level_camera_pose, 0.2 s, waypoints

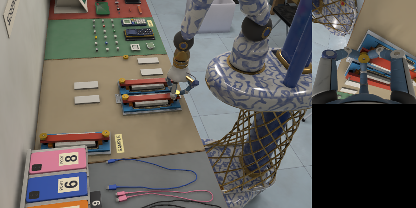R 140 846 1028, 0 100 0, -99 0 -16, 20, tips 0 -19 132, 16 9 132, -15 8 132. Base. Camera 892, 4 66 75, 100 -7 0
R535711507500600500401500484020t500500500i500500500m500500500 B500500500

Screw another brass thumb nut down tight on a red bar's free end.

R535711507500600500406500534006t500506496i491495495m509495494
